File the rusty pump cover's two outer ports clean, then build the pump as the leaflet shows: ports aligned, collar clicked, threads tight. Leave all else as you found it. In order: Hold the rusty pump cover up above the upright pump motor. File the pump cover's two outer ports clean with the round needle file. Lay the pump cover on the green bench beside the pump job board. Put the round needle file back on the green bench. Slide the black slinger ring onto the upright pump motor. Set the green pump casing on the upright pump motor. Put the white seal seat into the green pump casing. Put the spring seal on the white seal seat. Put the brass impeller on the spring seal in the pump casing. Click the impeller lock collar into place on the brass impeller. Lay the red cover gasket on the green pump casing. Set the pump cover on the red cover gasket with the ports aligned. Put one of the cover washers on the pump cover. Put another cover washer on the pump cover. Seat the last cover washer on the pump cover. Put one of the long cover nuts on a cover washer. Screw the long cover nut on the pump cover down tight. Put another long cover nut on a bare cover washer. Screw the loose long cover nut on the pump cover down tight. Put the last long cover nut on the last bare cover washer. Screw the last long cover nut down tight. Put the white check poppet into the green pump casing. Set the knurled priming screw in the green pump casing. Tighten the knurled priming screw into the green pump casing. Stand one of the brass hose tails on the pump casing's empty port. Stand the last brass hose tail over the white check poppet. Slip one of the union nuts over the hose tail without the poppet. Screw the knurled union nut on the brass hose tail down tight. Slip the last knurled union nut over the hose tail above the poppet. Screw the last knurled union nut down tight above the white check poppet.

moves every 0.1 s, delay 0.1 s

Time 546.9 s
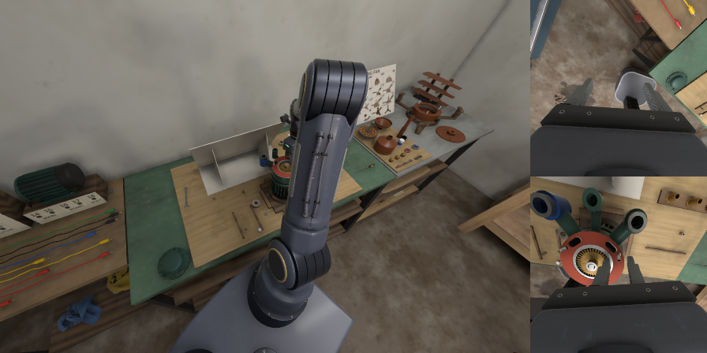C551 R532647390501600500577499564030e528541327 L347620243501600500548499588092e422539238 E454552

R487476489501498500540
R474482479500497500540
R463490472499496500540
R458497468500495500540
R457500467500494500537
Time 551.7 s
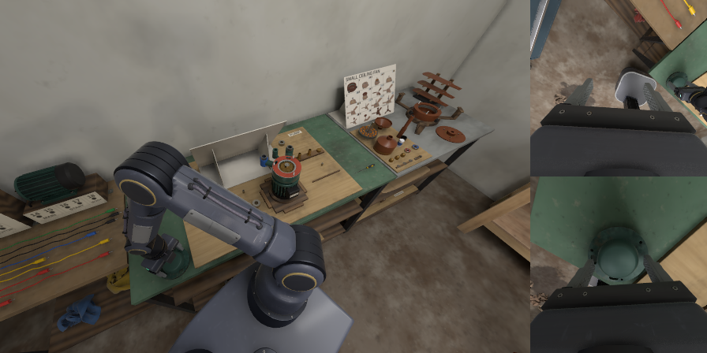C551 R414695305500600500537500593090e452568307 L348620243501600500548499588092e422538238 E454552

hold
hold
R501499500500500500460
R501499500500500500460
R501500499500500500460
hold
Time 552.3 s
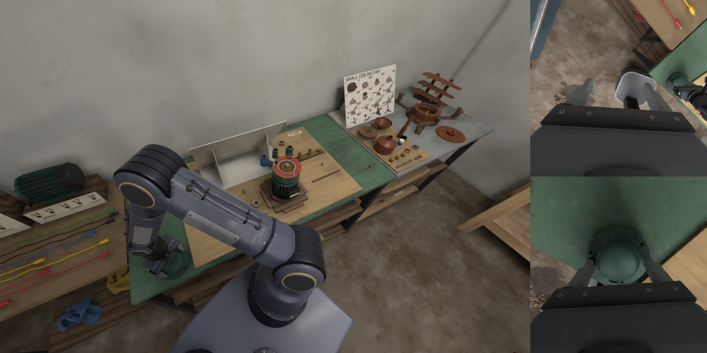C551 R414696305500600500537500593089e452569307 L348620243501600500548499588092e422538238 E454552

R501499500500499500460
R502500501500499500490
R502500500500500500490
R501500500500500500490
hold
hold
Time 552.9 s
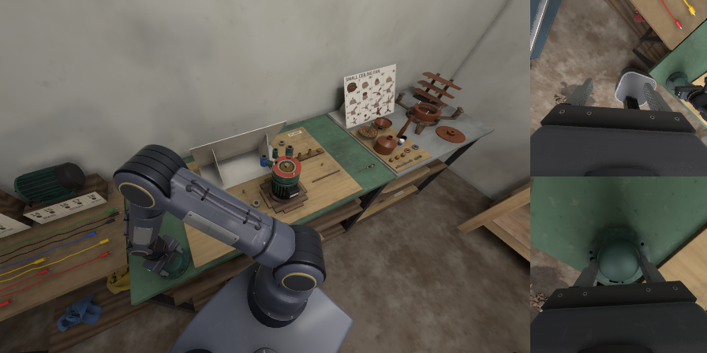C551 R414696305500600500536500593075e452569307 L348620243501600500548499588092e422538238 E454552

hold
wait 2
R504488502500502500500
R509478505500505500500
R519472513500514501500
R531471520500522500500
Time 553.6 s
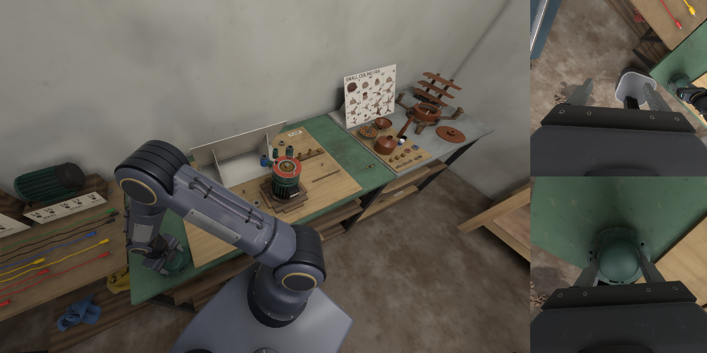C551 R417691306500600500541500591075e457563308 L348620243501600500548499588092e422538238 E454552

R538470525500527500500
R541472526500528500500
R541473526500528500500
R540473526500528500500
R541472527500529500500
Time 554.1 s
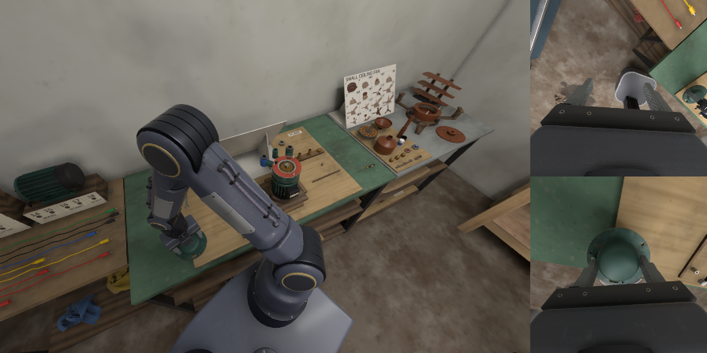C551 R437677319500600500580500560075e475547311 L348620243501600500548499588092e422538238 E454552

R541474526500528500500
R541473526500528499500
R541473526500528499500
R540473526500528500500
R540474527500528500500
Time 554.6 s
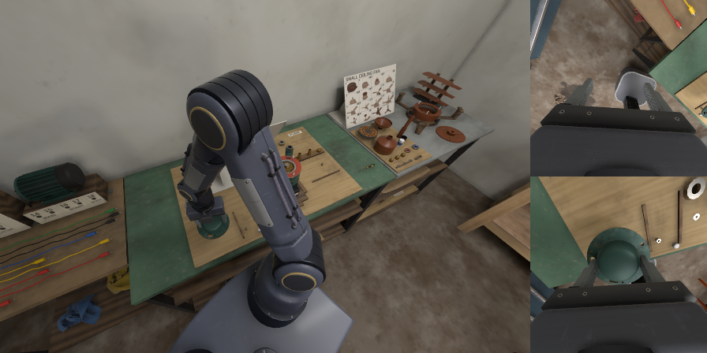C551 R460662335500600499600500507075e496537312 L348620243501600500548499588092e422539238 E454552

R541473527500529500500
R540474526501528499500
R540474526501528499500
R540474526500528499500
R541473527500529500500
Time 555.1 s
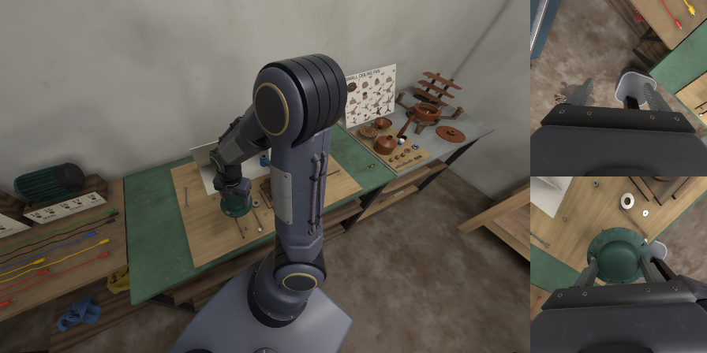C551 R479650347500600499591500459075e518533309 L348620243501600500548499588092e422539238 E454552

R540473527501529500500
R541474528501528499500
R540477528500526499500
R541483528500528500500
R542490528501530499500
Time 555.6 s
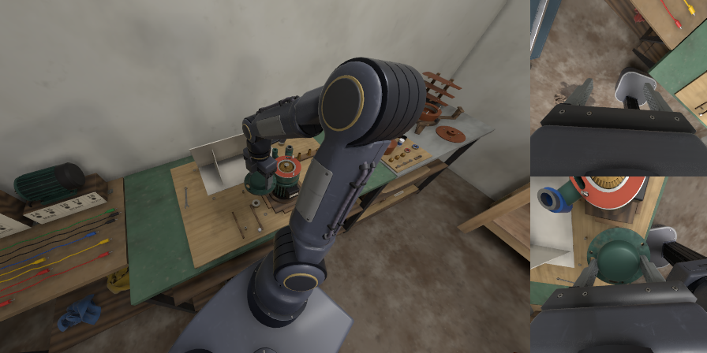C551 R503638363499600499554499416075e535534307 L347620243501600500548499588092e422539238 E454552

R544494529501532499500
R544496529500531499500
R542497528500530500500
R538498525501527499500
R532498520501522499500
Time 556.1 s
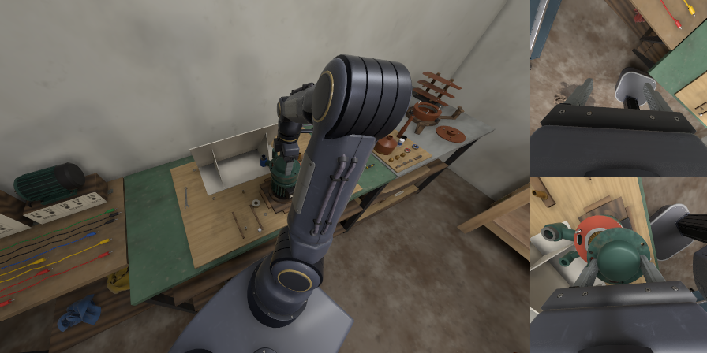C551 R523637376499600499506499400075e526534313 L347620243501600500548499588092e422539238 E454552

R523497515501516500500
R512497507500508500500
hold
R500498499
hold
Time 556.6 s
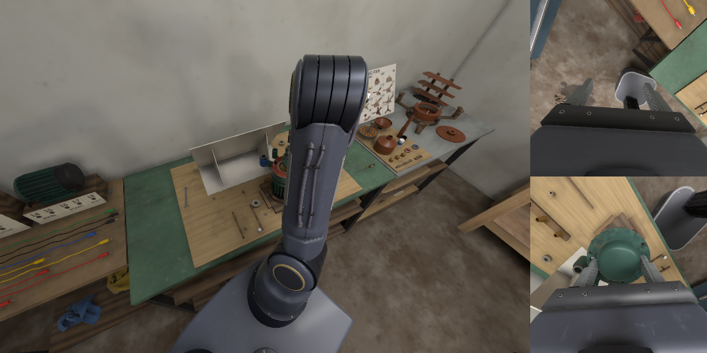C551 R532637382500600499486499401075e522536317 L347620243501600500548499588092e422538238 E454552

R498498499
R489501500
R480504501501500499500
R478506501
R482506500
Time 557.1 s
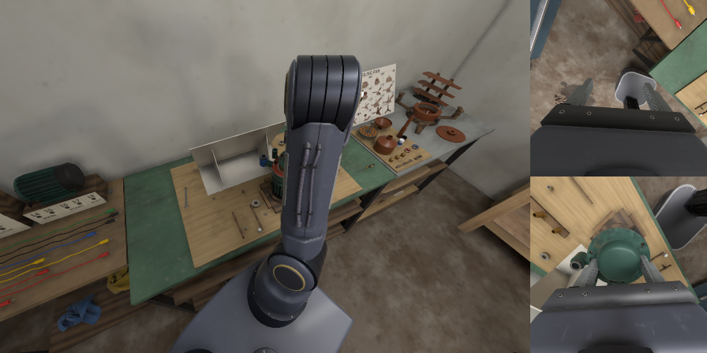C551 R526638383501600500486500401075e518536318 L347620243501600500548499588092e422539238 E454552

R490505500
R497504499
R500502499
hold
hold
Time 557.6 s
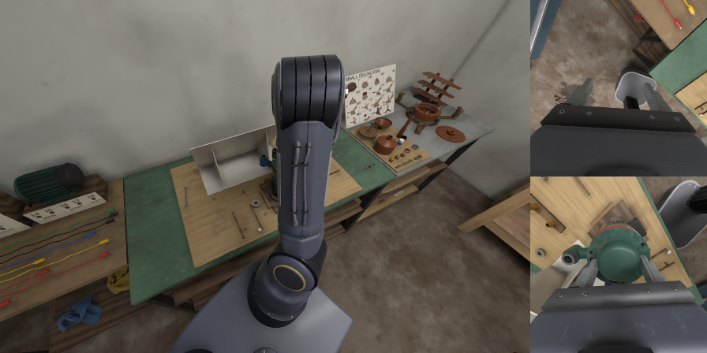C551 R522642383501600500486500401075e515537320 L347620243501600500548499588092e422539238 E454552

hold
R501503499
R501509500
R501509500
R500505500
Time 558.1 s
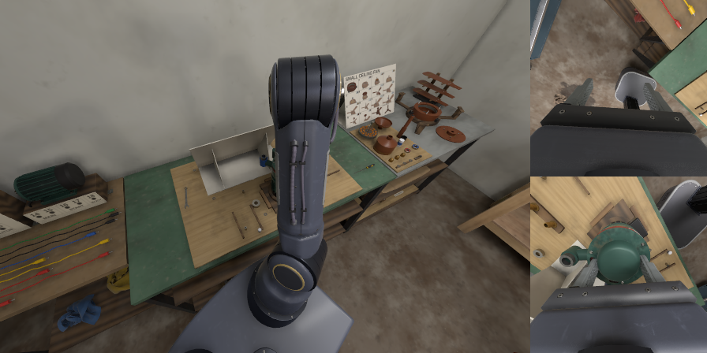C551 R522645383501600500486500401075e514538322 L347620243501600500548499588092e422539238 E454552

R500501499
hold
hold
R500501499501500500510
hold
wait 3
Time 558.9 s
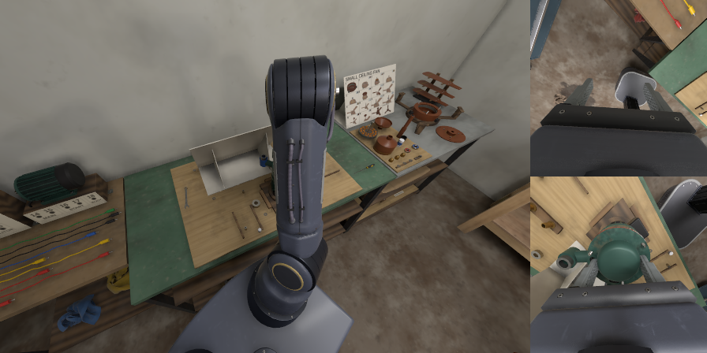C551 R522646383500600499486499401077e514538322 L347620243501600500548499588092e422539238 E454552

hold
R501494500
R500482500
R492476498500493500460
R478481496500482500460
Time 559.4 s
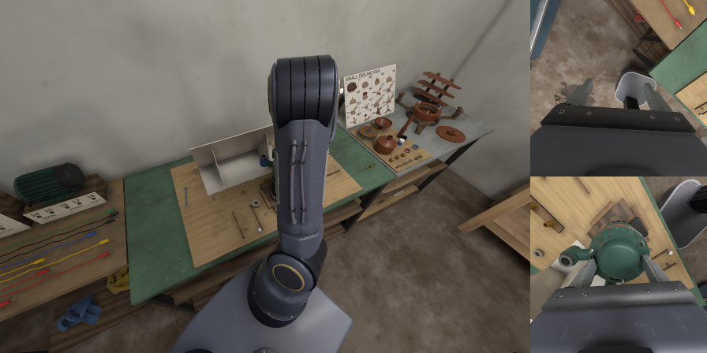C551 R522641383500600500487500401085e516536318 L347620243501600500548499588092e422539238 E454552

R467490495500473500460
R461496495500466500500
R459501494500466500460
R457506494500470500470
R457513494499471500500
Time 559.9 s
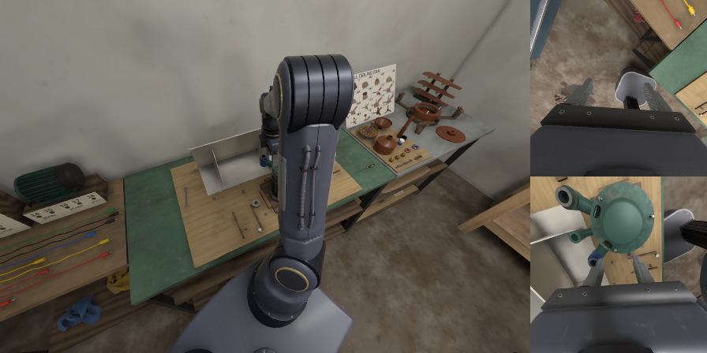C551 R503638381501600500539500408045e514536317 L347620243501600500548499588092e422539238 E454552

R459519494499468500500
R462523495500467500500
R458527494500465501500
R456528494500465501500
R455529494500464501500
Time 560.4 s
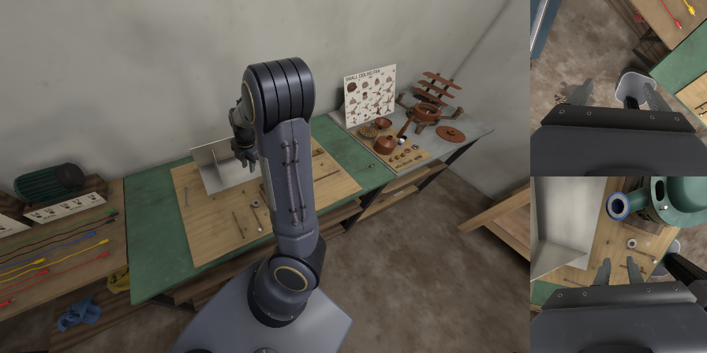C551 R480650378501600500585499447029e501541324 L348620243501600500548499588092e422538238 E454552

R456529494500464501500
R456529494500465501500
R455529493500464500500
R456529494500464500500
R461530495500468501500
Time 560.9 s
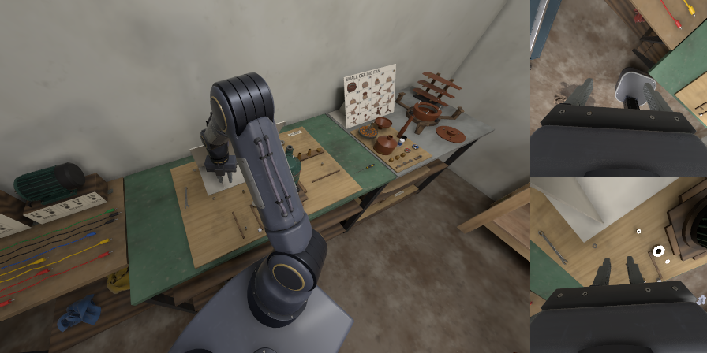C551 R456666375501600500599499511029e487552333 L348620243501600500548499588092e422538238 E454552

R469532496500474501500
R480530497501483501500
R490528498
R496520499500498501500
R500509499
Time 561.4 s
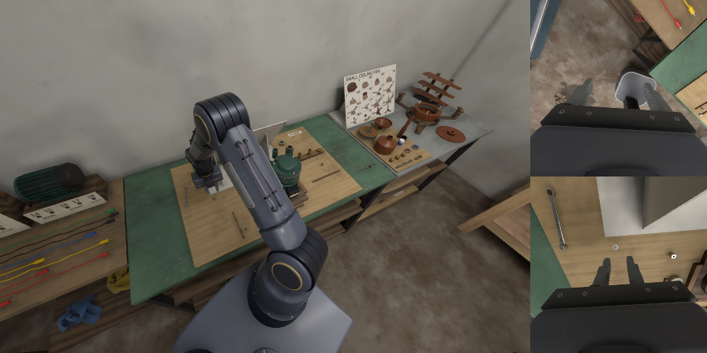C551 R443682374501600500590499544029e478563339 L348620243501600500548499588092e422538238 E454552

hold
R501499499
hold
hold
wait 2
R500499499
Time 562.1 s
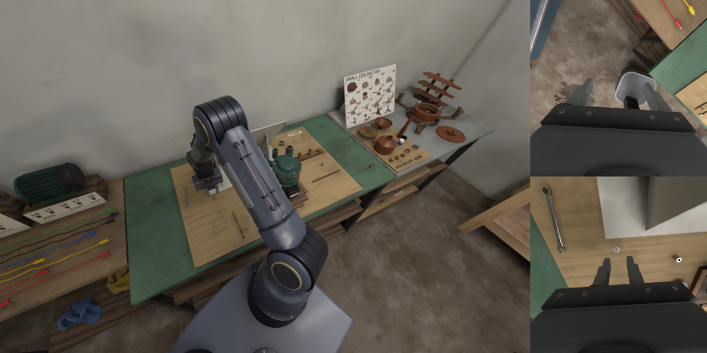C551 R443683374500600500590500544029e478563339 L348620243501600500548499588092e422538238 E454552

hold
hold
hold
R500509500
R499519500
R498522500
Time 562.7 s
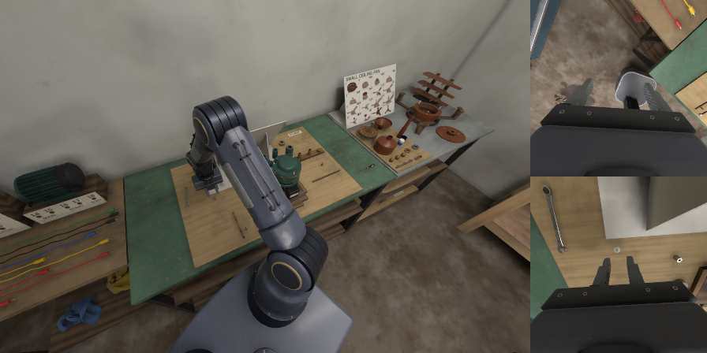C551 R443686374500600500590500544029e476566340 L348620243501600500548499588092e422538238 E454552

R498518501
R500515501
R501512500
R500508499
R500505499
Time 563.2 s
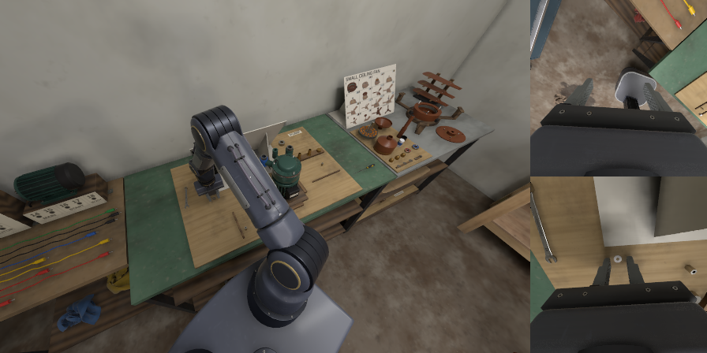C551 R442695374500600500590500544029e473572342 L348620243501600500548499588092e422538238 E454552

hold
R501502500500500500497
hold
R501502500500500500497
R501502500500500500497
R501502500500500500497
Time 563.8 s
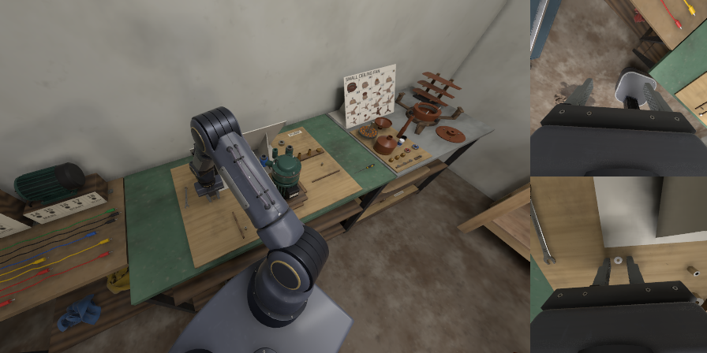C551 R442695374500600500590500544026e473572343 L348620243501600500548499588092e422539238 E454552

R501502500500500500497
hold
R501502499500500500497
hold
R501502499500500500497
